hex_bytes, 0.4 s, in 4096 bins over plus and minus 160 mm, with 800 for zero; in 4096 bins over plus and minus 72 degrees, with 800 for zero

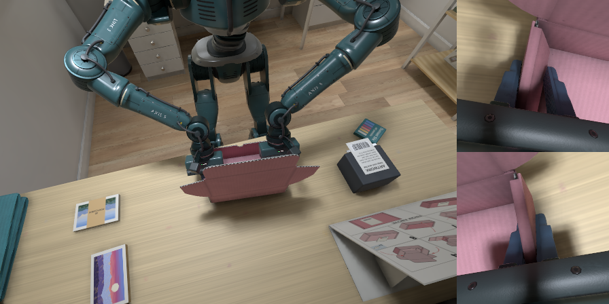R -104 671 258, 7 85 -53, -99 0 -13, 9. L 119 660 291, 9 87 -48, -99 2 -13, 28. Base. Camera 697, -6 86 50, 100 7 0

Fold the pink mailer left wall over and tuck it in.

800800800800800800FFF7E580682C8097E780BC42800800800
